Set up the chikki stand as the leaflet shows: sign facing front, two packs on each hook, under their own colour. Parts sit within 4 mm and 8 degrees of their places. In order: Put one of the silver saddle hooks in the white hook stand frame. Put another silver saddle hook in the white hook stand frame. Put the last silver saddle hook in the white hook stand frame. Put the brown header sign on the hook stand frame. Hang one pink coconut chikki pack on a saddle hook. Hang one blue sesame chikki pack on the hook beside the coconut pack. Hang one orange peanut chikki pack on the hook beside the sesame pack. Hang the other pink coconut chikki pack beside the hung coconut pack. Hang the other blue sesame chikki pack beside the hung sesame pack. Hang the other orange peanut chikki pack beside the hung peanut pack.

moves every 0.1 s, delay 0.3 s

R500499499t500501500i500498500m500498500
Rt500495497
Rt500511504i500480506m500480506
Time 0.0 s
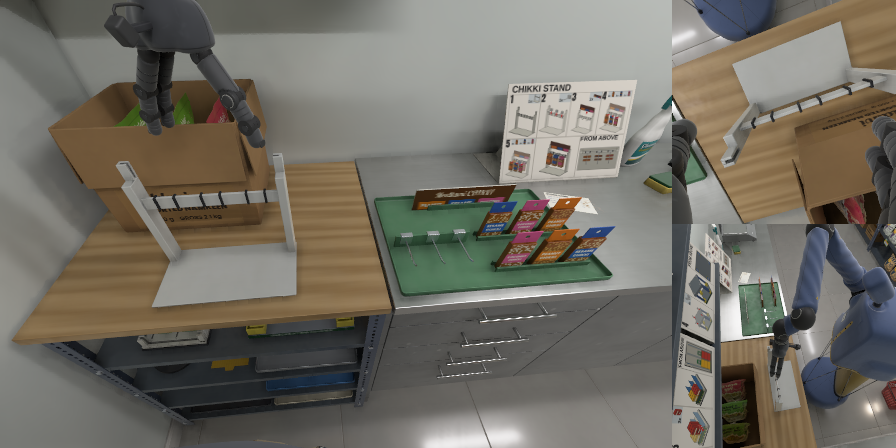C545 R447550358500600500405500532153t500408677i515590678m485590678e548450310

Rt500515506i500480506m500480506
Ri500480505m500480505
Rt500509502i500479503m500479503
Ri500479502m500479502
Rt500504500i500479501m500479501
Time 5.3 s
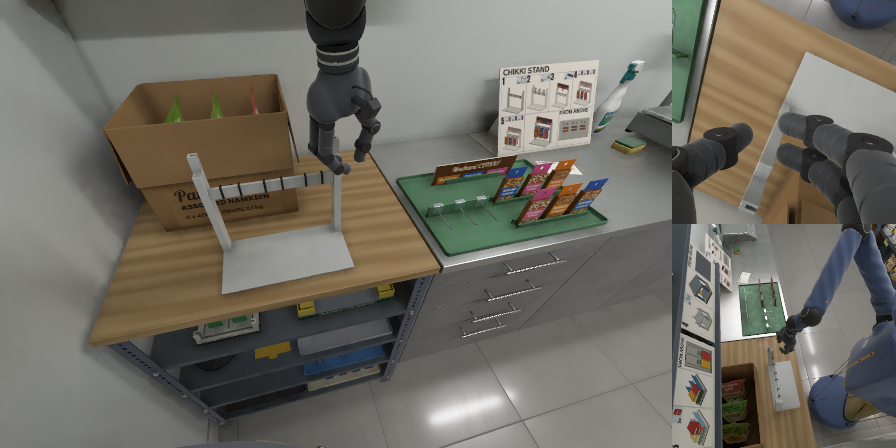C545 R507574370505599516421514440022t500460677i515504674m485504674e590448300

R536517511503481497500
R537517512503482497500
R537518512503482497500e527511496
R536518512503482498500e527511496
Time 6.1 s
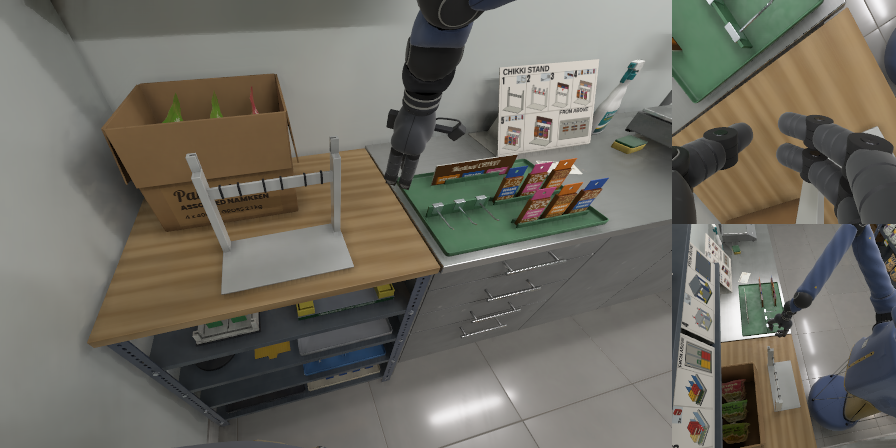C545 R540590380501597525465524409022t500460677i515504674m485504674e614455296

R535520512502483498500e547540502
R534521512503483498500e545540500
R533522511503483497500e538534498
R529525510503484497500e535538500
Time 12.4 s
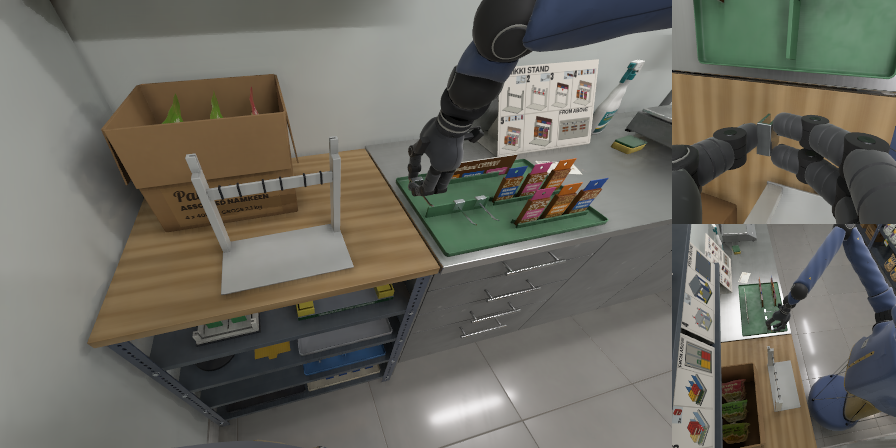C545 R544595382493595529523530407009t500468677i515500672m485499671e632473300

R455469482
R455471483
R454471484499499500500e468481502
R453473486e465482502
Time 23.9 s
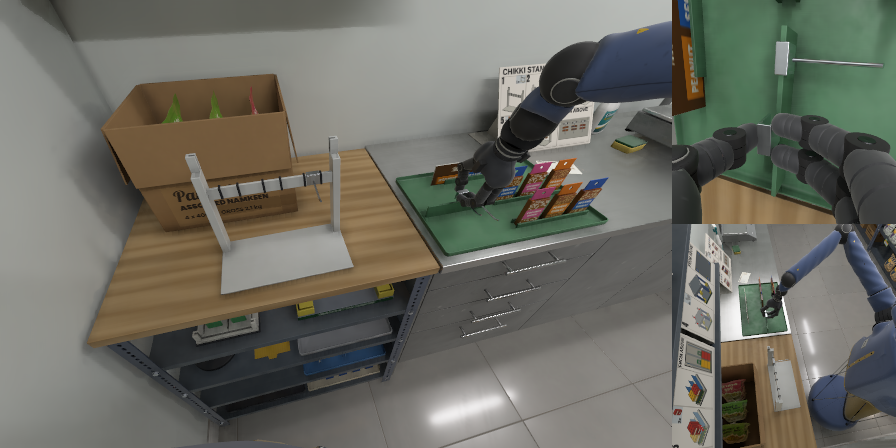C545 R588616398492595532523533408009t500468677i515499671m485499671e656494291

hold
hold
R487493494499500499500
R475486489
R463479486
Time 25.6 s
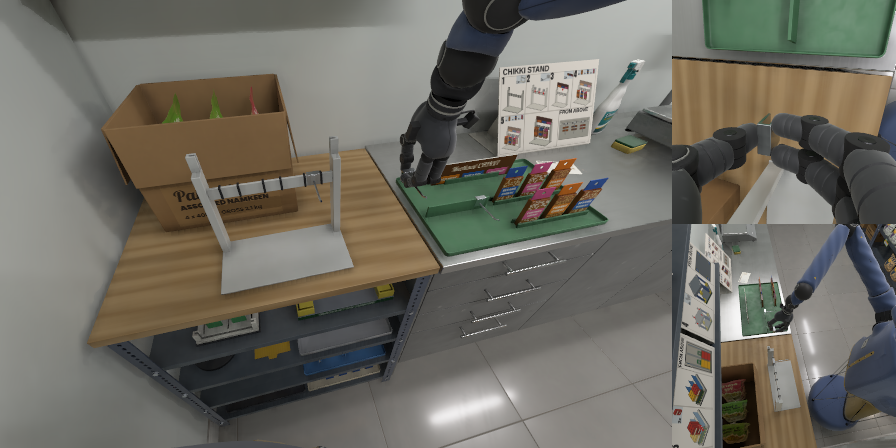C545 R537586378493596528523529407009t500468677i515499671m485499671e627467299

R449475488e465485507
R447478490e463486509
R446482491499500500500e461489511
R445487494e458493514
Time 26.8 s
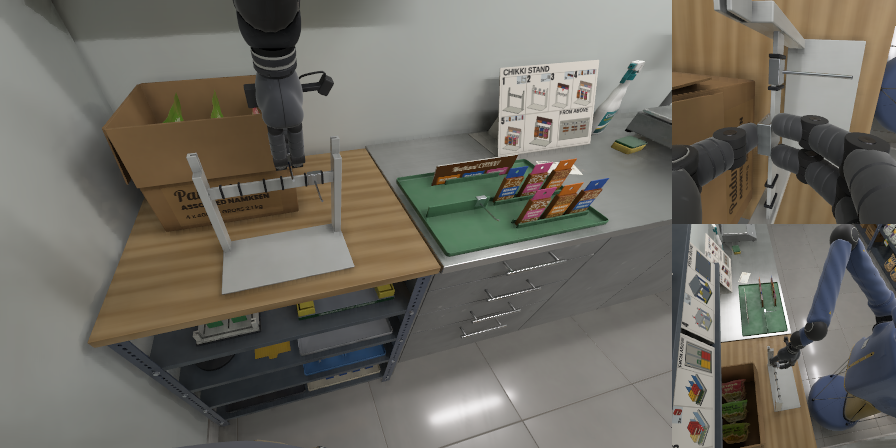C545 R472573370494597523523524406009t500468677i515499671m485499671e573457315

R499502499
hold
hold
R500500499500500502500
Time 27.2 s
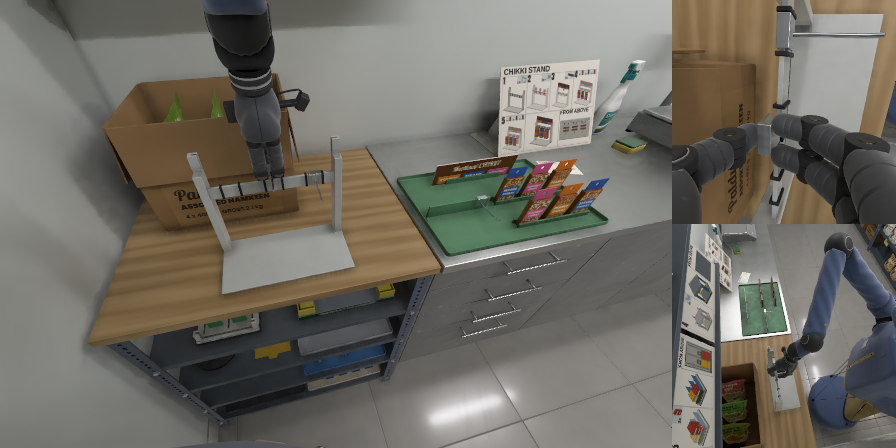C545 R466578371494597523523524406009t500468677i515499671m485499671e570459318

R501502499499500503500
R502504499
R501505499499500501500
R499506499
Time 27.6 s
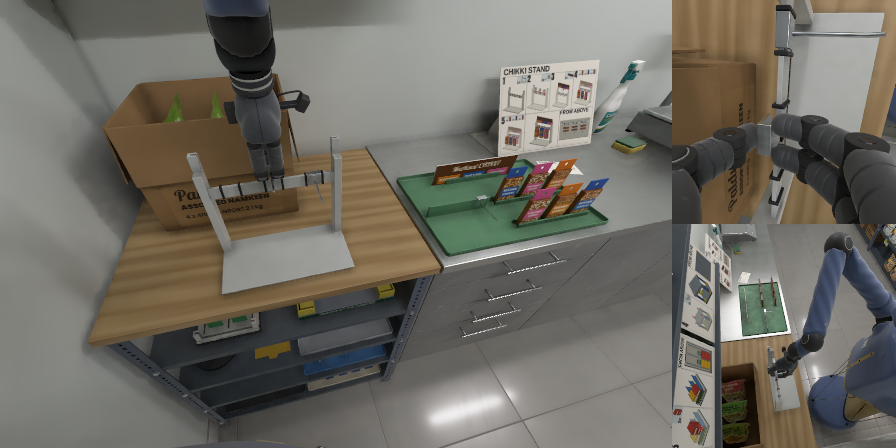C545 R466579371492597523522525406009t500468677i515499671m485499671e573460318

R498506499
R498504499
hold
hold
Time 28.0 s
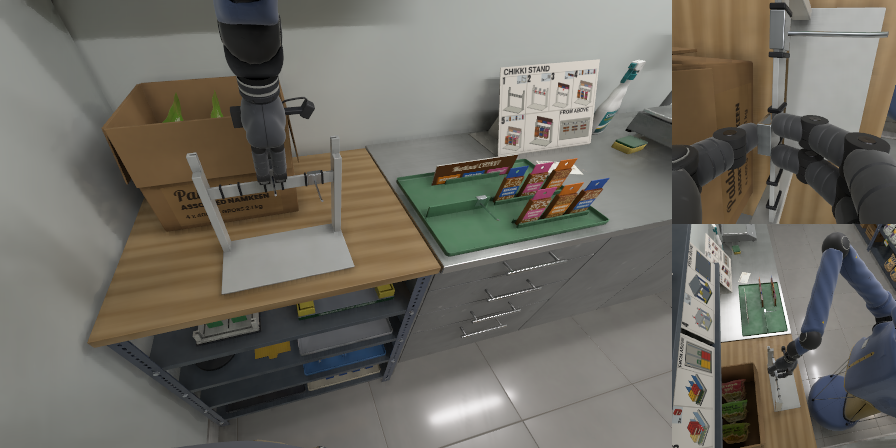C545 R467581371490597522522524405009t500468677i515499671m485499671e573462320

hold
R500502499500500499500
R500506498500500498500
R500508498500500498500
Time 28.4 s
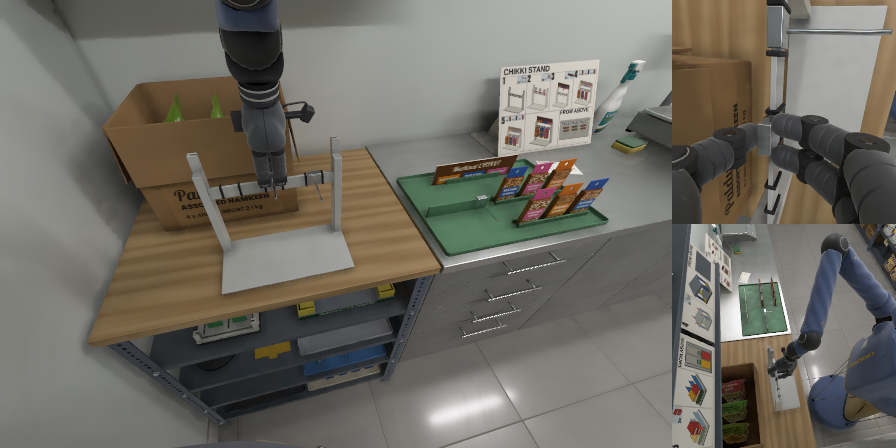C545 R466582371490597522522524405009t500468677i515499671m485499671e573463320

R499507499
R499504499
hold
hold
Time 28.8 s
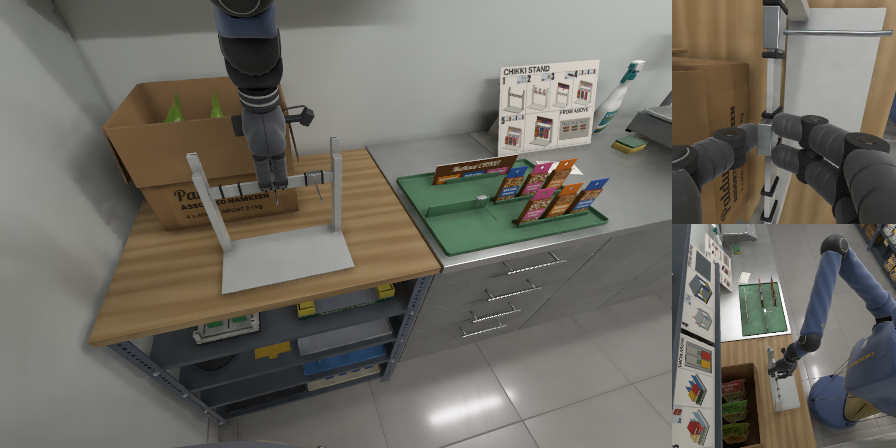C545 R467585370492597522523523405009t500468677i515499671m485499671e572464321

Rt500496500i500503502m500502502
Ri500504502m500503502
Ri500504502m500503502
Rt500497500i500503502
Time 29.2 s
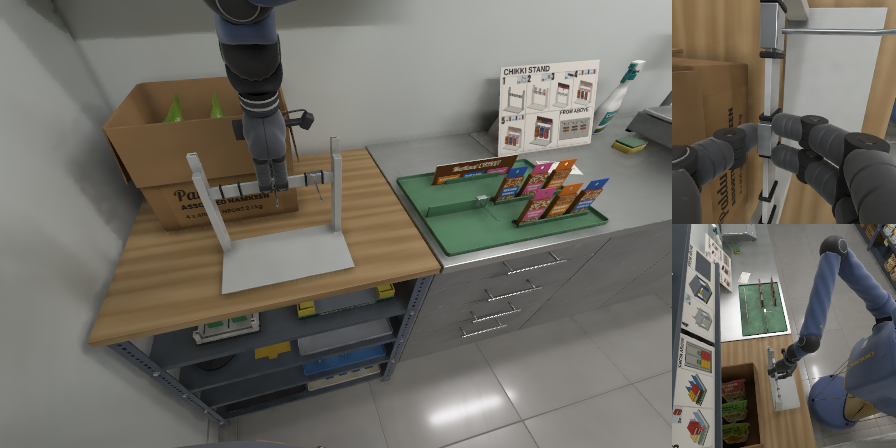C545 R467586370492597522523523405009t500468677i515499671m485499671e571464321

Rt500497499
Rt500497499m500501500
Rt500497499m500501500
Rt500498500m500501500
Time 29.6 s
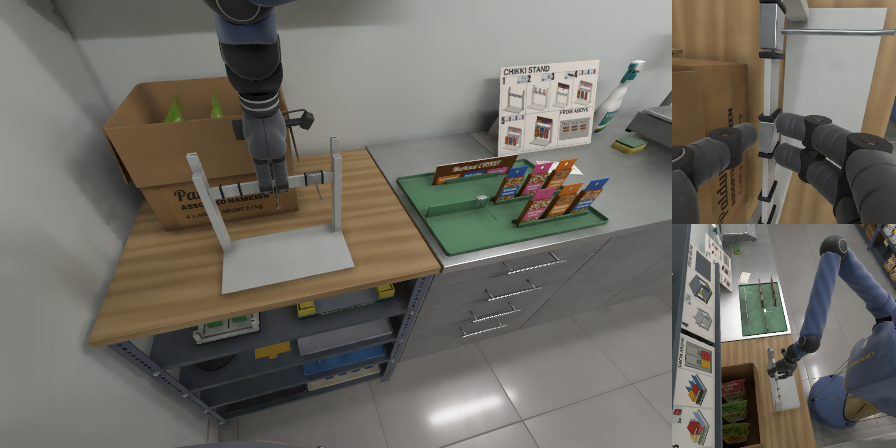C545 R467586370492597522523523405017t500463677i515503673m485502673e571464321

hold
hold
R499487499
R502475499
R514468497e516484484
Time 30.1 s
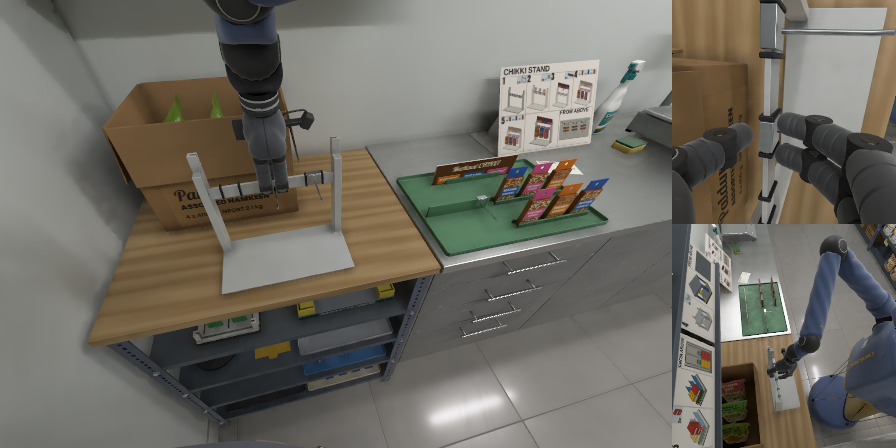C545 R467586370492597522523523405022t500460677i515503674m485503673e571464321

R527469495e528484480
R540476494501500500500e539488480
R549485493e546494482
R553492495e549498482
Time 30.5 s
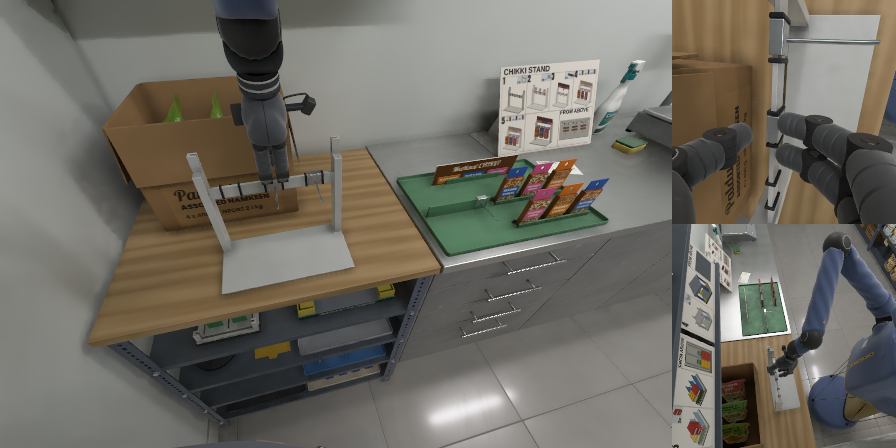C545 R471576370492597522523523405022t500460677i515503674m485503674e578458315

R552496497500501500500e547502482
R551501501501501499500e545506484
R550506504501500499500e542508487
R549512508e540512490
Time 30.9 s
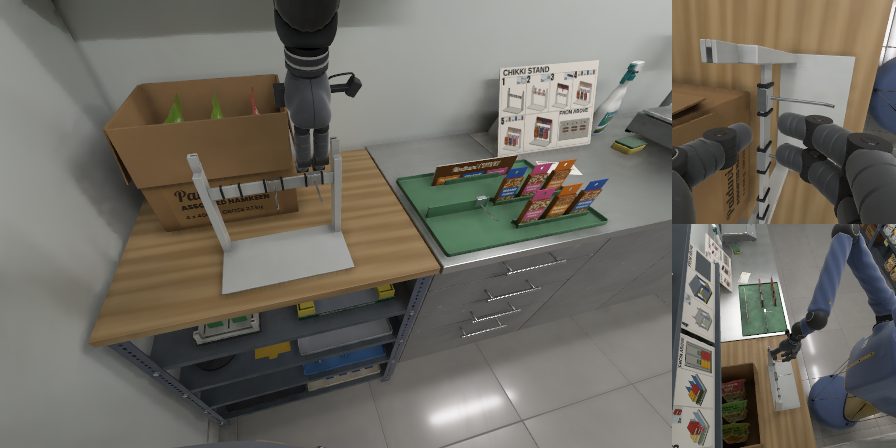C545 R492571368492597523522525406022t500460677i515503674m485503674e598456306

R548514512e537514491
R548517513501500499500
R547517513
R546517513
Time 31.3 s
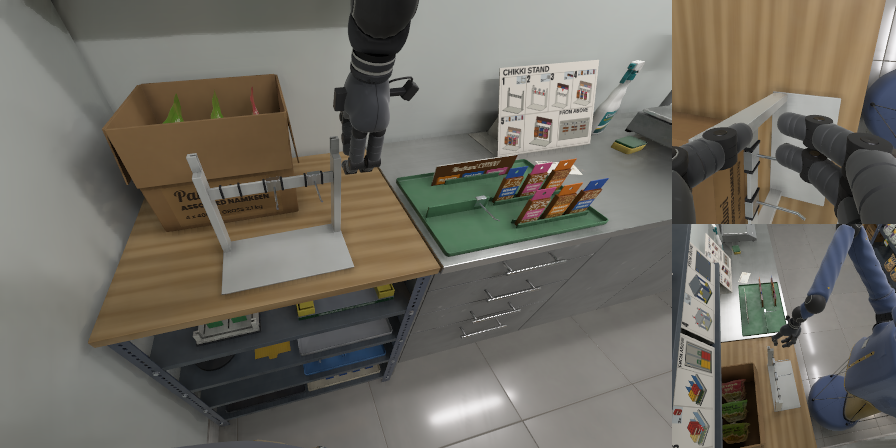C545 R514574370492597525522526406022t500460677i515503674m485503674e616461301

R546517515502501500500e532518491
R546518515e530517490
R546519515
R546519515501500499500
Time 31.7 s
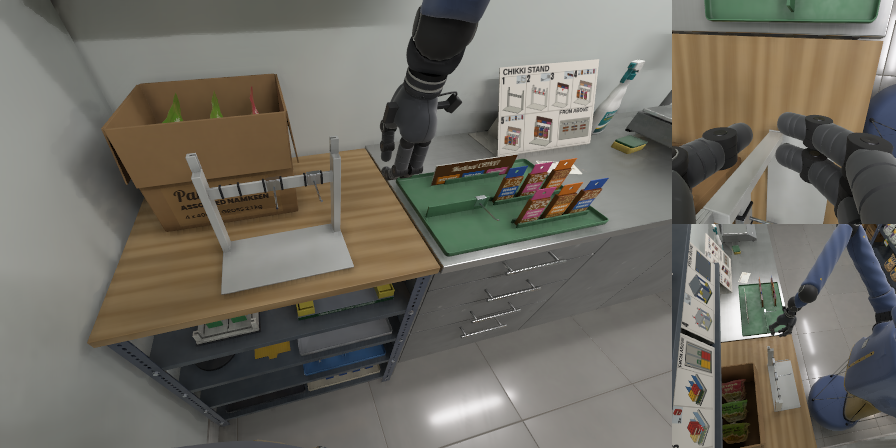C545 R535582377492596525522527406022t500460677i515503674m485503674e630468297

R546518515502500499500
R546518515e526519490
R545518515e523518490
R544518515502500499500e522519491
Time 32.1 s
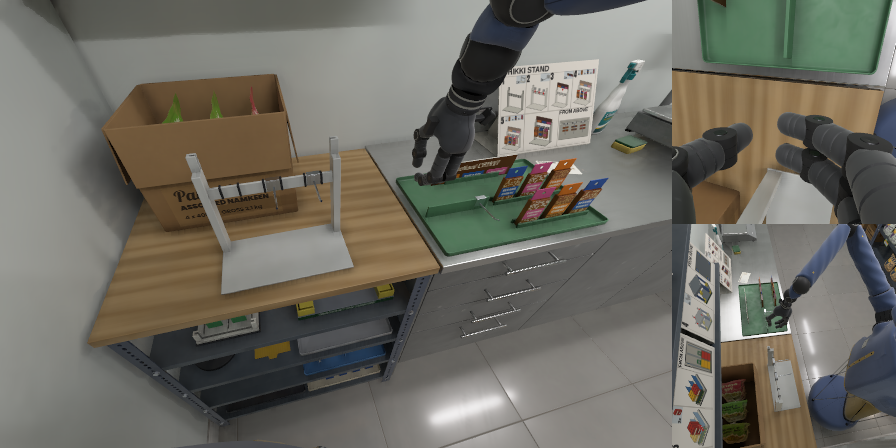C545 R555591383492596527522528407022t500460677i515503674m485503674e642476293

R544520514e522521492
R543520514e521521493
R542520515e520521493
R541521514502501500500e517520494
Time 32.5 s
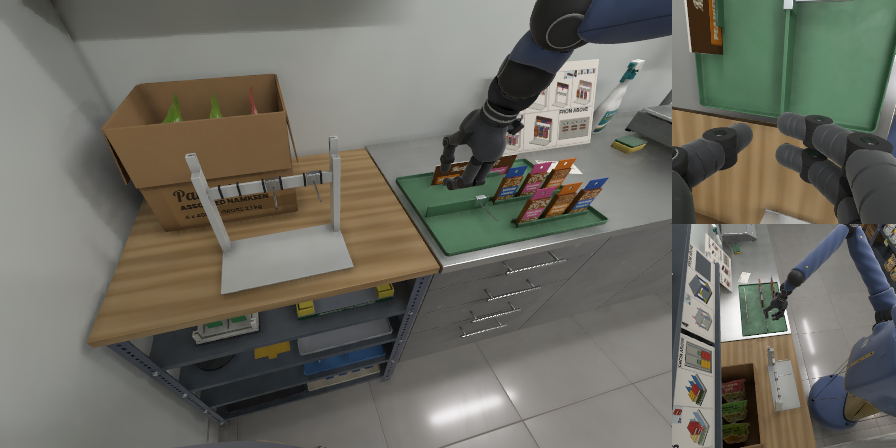C545 R575599390492596528522529407022t500460677i515503674m485503674e652484288

R538521513
R535522511
R529523510501500499500e516528499
R519522506e516533501
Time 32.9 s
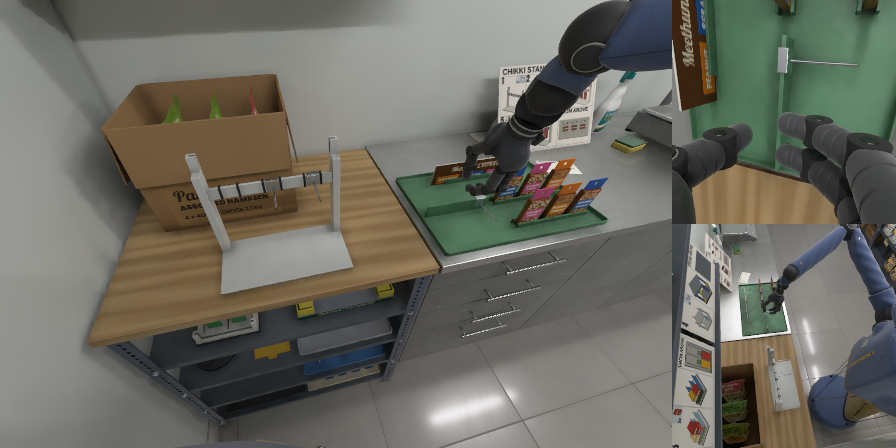C545 R593609396492595530521531407022t500460677i515503674m485503674e659492286

R509517502e512526502
R501508500e506513501
Re502504500
R498499499
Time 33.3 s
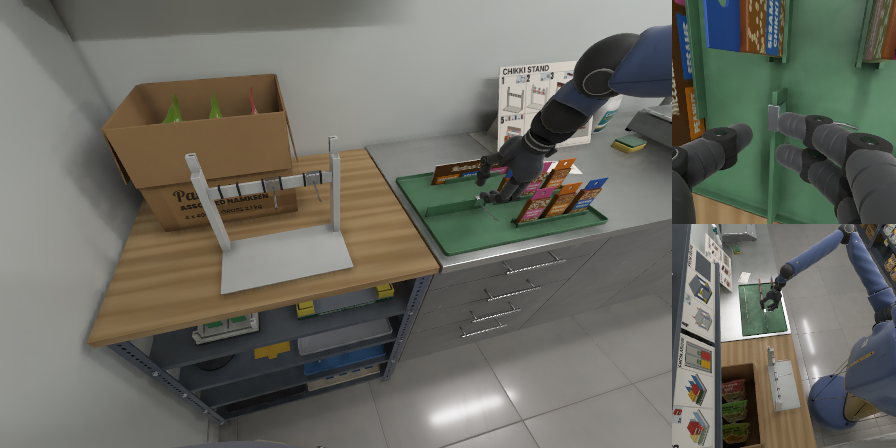C545 R604619400492595530522531407022t500460677i515503674m485503674e664502286

hold
R499500500
R498506503501499500500
R497513505
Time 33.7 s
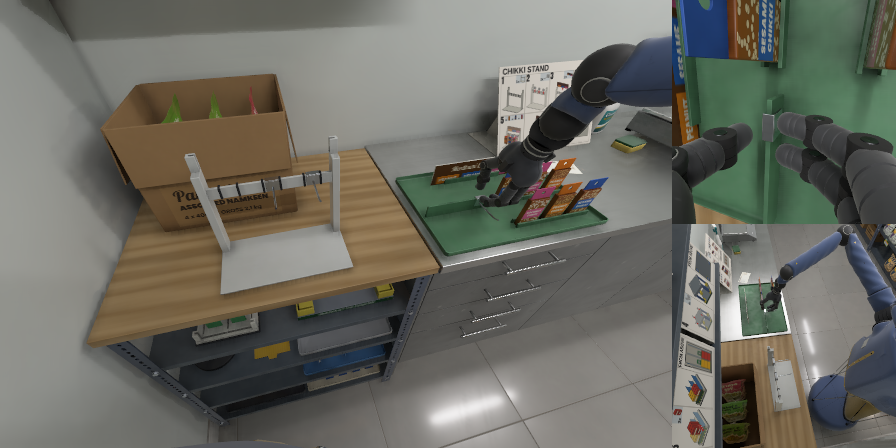C545 R605620400493595531522531408022t500460677i515503674m485503674e664503286

R497515504
R498512502
R498507499
hold
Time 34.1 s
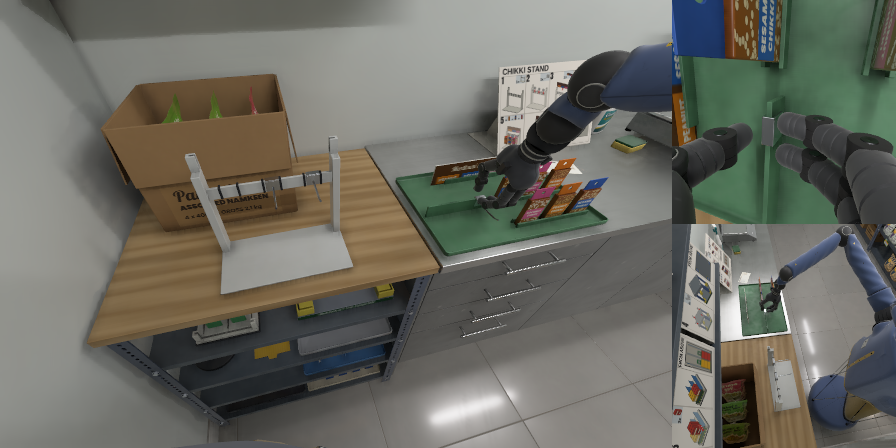C545 R604624402492595531523532408022t500460677i515503674m485503674e664506288

hold
hold
R499498500t500504500i500496498m500496498
hold
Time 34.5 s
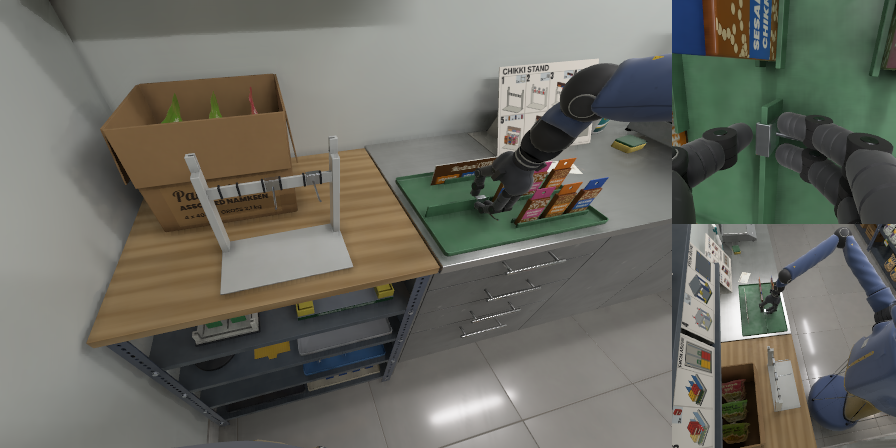C545 R604627402493595531523532408022t500460677i515503674m485503674e664507289

Rm500496498
Rt500504500i500498498m500497498
Rt500504500
Rt500504500i500498499
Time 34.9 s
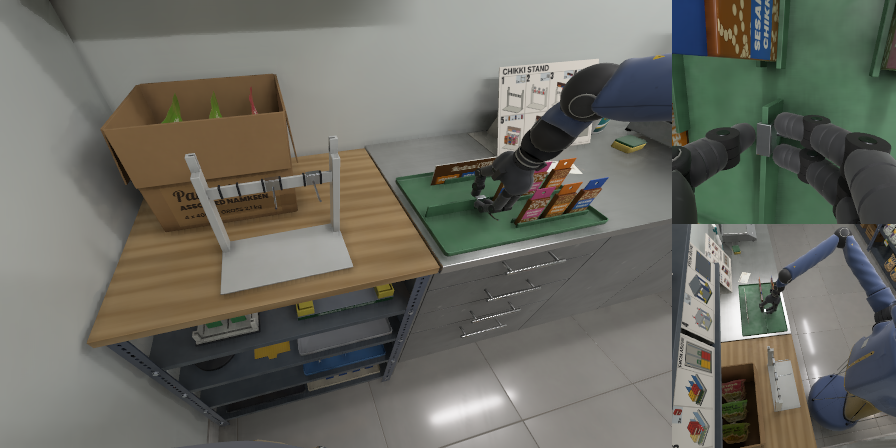C545 R604627402493595531523532408016t500463677i515501672m485501672e664507289

Rt500504500i500498498m500498498
Rt500504500i500497498
Rt500505499i500496498m500497498
Rt500506499i500496498m500496498
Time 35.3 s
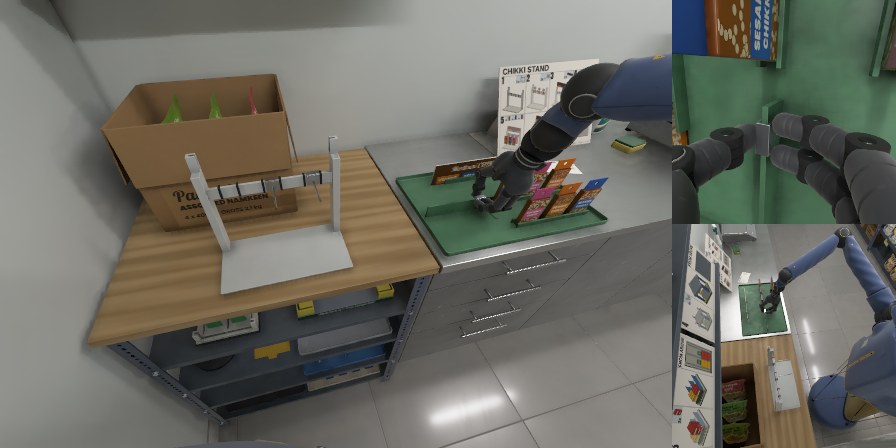C545 R604627402493595531523532408011t500466677i515499671m485499671e664507289

hold
hold
R499490499
R499481499e498491497
R499475499
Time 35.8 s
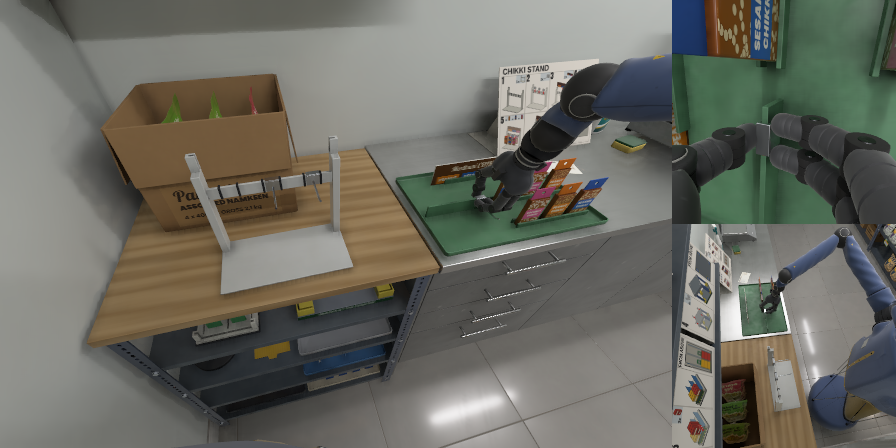C545 R604627402493595531523532408009t500467677i515499670m485498670e664507289

R498475499
R499478500
R499484500
R499491500
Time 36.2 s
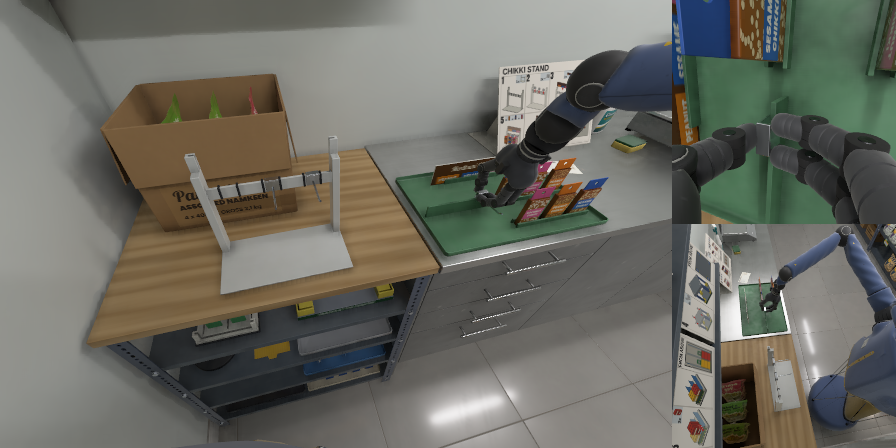C545 R604620402493595531523532408009t500467677i515499670m485498670e664502286

hold
hold
hold
R487494494
